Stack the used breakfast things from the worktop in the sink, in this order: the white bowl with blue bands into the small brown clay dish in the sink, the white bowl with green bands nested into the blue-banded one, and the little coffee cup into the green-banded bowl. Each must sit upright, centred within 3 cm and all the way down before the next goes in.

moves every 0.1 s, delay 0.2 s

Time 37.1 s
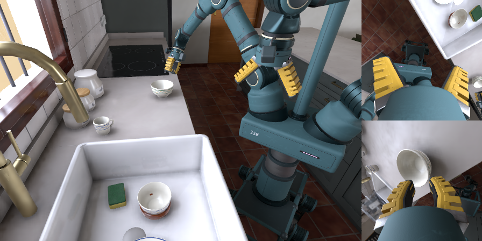C534 R487613547468586459552551568032e545518516 L549556369500600500421500561087e632502385

hold
hold
R499504499
R498510498
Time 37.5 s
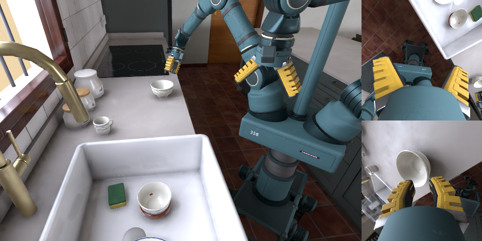C534 R487612547468586460552551568032e545519516 L549556369500600500421500561087e632502385

R496519496
R494525493
R494527492
R494526493
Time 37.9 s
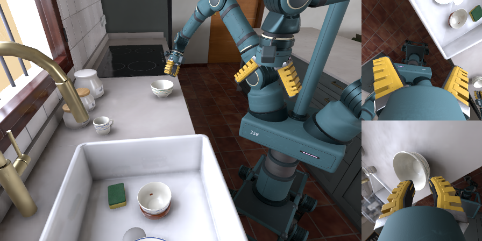C534 R486618546469586459552551568032e543520517 L549556369500600500421500561087e632502385

R496519495500500500500
R498512496
R499506498
hold
